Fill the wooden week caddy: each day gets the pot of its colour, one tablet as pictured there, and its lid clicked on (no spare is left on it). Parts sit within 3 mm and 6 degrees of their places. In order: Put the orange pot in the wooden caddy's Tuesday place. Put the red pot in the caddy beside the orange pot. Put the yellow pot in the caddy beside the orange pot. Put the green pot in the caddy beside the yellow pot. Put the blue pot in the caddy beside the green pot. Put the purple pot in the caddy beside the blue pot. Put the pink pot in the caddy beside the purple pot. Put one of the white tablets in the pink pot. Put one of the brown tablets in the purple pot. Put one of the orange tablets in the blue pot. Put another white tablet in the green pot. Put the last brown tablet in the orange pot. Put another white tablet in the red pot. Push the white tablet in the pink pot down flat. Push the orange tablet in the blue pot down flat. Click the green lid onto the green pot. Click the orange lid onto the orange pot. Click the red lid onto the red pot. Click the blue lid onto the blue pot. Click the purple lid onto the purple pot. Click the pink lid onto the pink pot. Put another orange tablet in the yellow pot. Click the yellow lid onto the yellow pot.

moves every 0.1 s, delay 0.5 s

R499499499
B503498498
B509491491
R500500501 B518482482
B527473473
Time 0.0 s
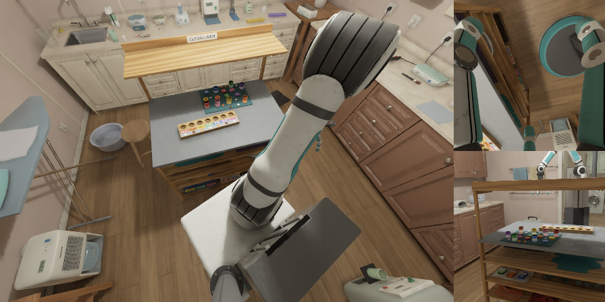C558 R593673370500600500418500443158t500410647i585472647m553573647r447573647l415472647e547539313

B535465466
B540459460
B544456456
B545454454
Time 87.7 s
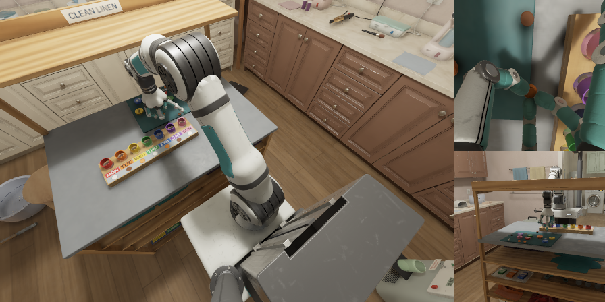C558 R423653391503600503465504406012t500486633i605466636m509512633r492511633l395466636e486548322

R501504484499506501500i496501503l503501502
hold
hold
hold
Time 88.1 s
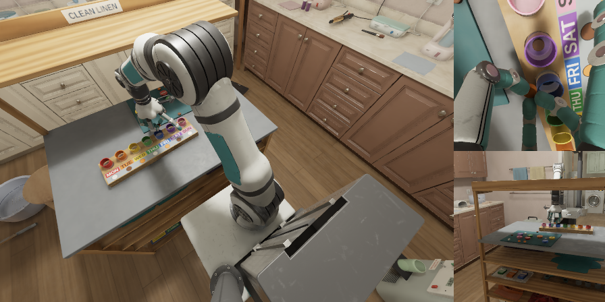C558 R424652372501600502443502418012t500486633i602467638m509512633r492511633l399467639e490541311

R502499500
hold
R501501499t500502498m499498499r501499499
R501504499t500499500m500499500r500499500
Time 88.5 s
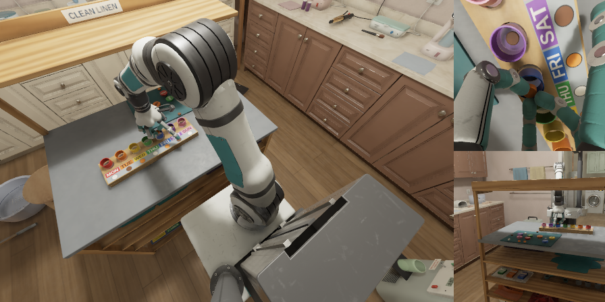C558 R424653368501600501438501421012t500486633i599468640m509512633r492511633l401468640e491540310

R501505499m500501500r500501500
R501503500t500499500m501501500r499501500
R501501500t500497500i504499498m502502500r498502500l496499498
Rt500494500i509497493m503505500r496505500l491497494
R501498500t500492500i509497493m505507500r495507500l490497492
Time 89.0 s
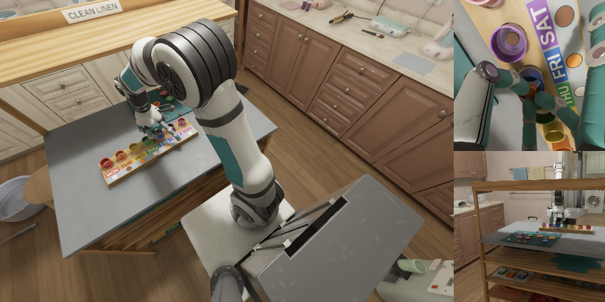C558 R424654368501600501438501421012t500486633i598468641m509512633r492511633l402468641e490540310

R501495499t500493500i508497493m505507500l494498495
R504492506500501501500i507498494m503504500r497504500l496499497
R508491519500502501500i505498495l496499496
R512494533500503501500i504499497
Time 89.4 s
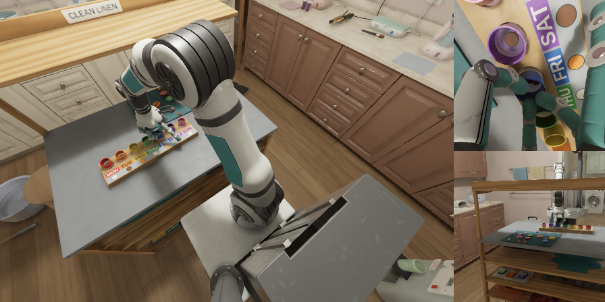C558 R423656368501600501439501421018t500483633i602467639m510514633r490513633l397467638e490540310

R515499543500504500500l495498495
R518503548500505500500
R519506551500506501500
R519508552500507501500
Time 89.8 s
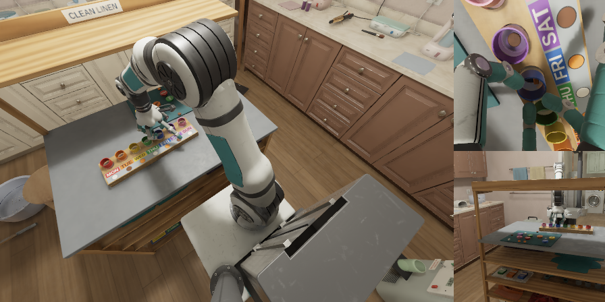C558 R425653371500600501437501422032t500476633i610464631m514520633r486519633l392465634e491540311

R519510553500507500500
R518511552500506500500
R518511552501506500500
R517511550501506500500
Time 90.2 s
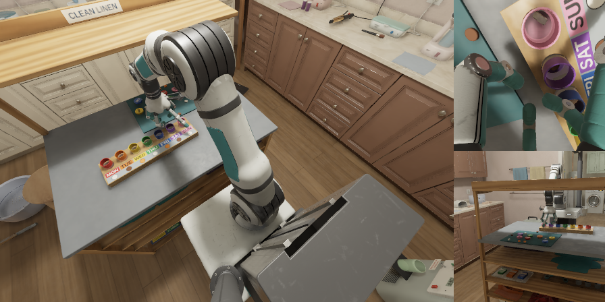C558 R431654391499600500432500427032t500476633i613463629m514520633r486520633l388463629e490545321

R516511547501506500500
R514510540500505500500
R512507531500504500500
R508504520
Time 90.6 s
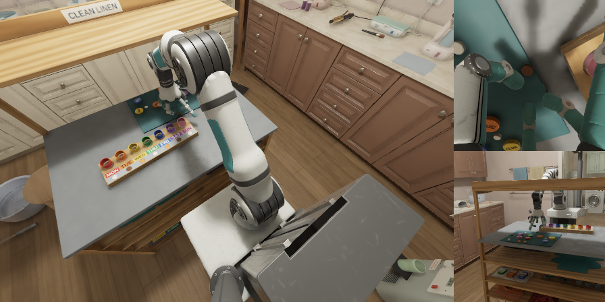C558 R439659413499600500425499433032t500476633i613463629m514520633r486520633l387463629e489555335

R504501509
hold
R500499499
hold
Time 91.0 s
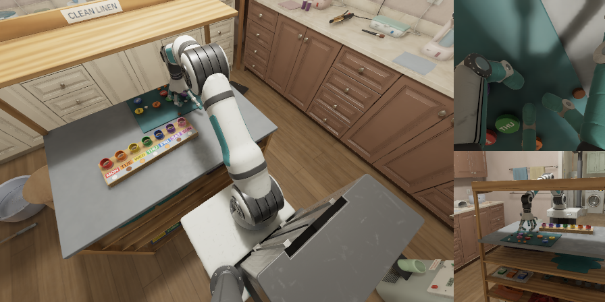C558 R445664430500600499421499439032t500476633i613463629m514520633r486520633l387463629e489566346

hold
R500504499t500502500m499498500r501499500
R500508499501500500500t500506500m497496500r503496500
R500510499m497496500
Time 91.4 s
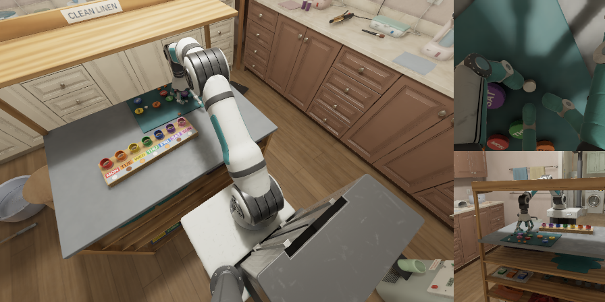C558 R445664433500600500420499440032t500476633i613463629m514520633r486520633l387463629e489568347

R500507499t500505500m497496500r503496500
Rt500505500m497496500r503496500
R501500500t500505500m497496500r503496500
Rt500505500m497496500r503496500
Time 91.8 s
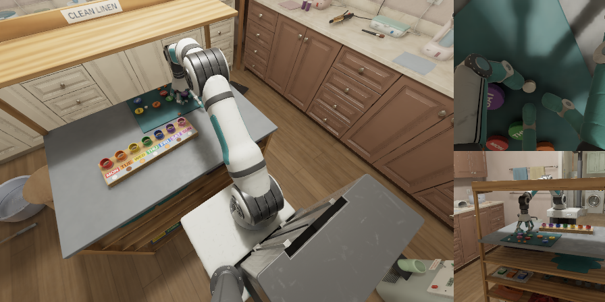C558 R445666433500600500420500440029t500478633i613463629m513518633r486519633l387463629e489568347

Rt500506500m497495500r503496500
R501496499t500501499m499499499r501499499
R500492497t500503497i498501502m498498497r502497497l503501503
R498487487i495501504l506502505
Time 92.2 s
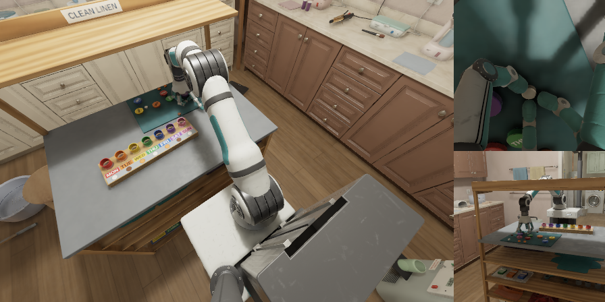C558 R445668433500600500420500440016t500485633i613463629m510514633r490514633l387463629e489569348

R496482475501500499500t500504497i494502505m498497498r502497498l506502505
R490478463501499499500i494502505l506502505
R485478455501498499500i494502505l506502505
R481480452500497499500i494502505l506502504
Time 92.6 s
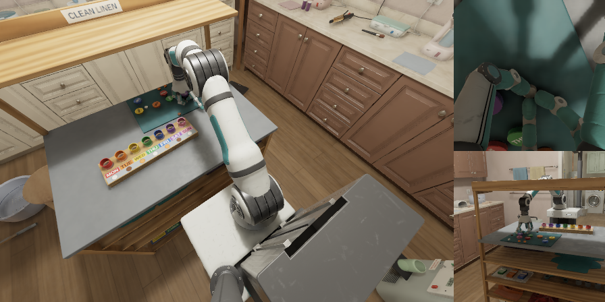C558 R445667432500600500420500440012t500487633i613464630m509512633r491512633l388463629e489568347

R479481451500497499500l506502504
R476483452499497500500i498501501l505502503
R474485452499497500500i501500499
R472489452499497500500i500500499
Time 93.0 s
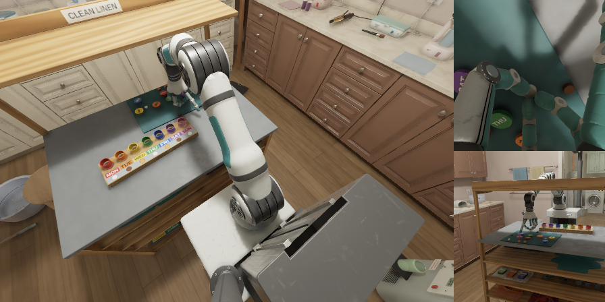C558 R440659419501600502421502439012t500487633i605466636m509512633r491512633l395466636e489557337

R472492452499496500500i498501501l501500501
R472496452499496501500i496501502
R474499451499497501500
R478501451499498501500
